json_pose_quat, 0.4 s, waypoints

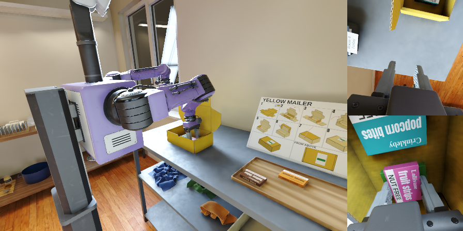R 540 -36 36, -1 -17 -99, 100 -5 0, 55. L 600 254 246, 0 -6 -100, -100 4 0, 38. Base. Camera -155 -670 469, 63 73 -27, 74 -67 -8
{"right": {"position": [0.540, -0.036, 0.036], "rotation": [0.058, 0.722, 0.686, -0.062], "gripper": 0.055}, "left": {"position": [0.600, 0.254, 0.246], "rotation": [0.019, 0.692, -0.721, 0.020], "gripper": 0.038}, "base": [0.000, 0.000, 0.000]}

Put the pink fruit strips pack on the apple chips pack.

{"right": {"position": [0.540, -0.037, 0.090], "gripper": 0.070}, "left": {"position": [0.600, 0.255, 0.246]}}
